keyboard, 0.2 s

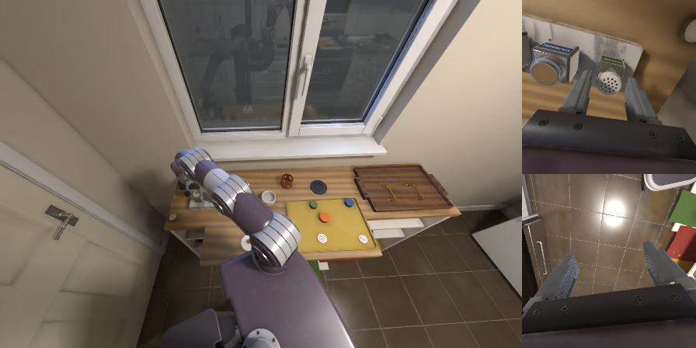R 472 681 -415, 0 100 0, -40 0 92, 94. L -354 806 504, 1 100 1, -100 1 -8, 48. Base. Head 67 52. Camera 1764, 0 78 62, 100 0 0

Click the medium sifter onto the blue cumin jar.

L> d7 r29 s2
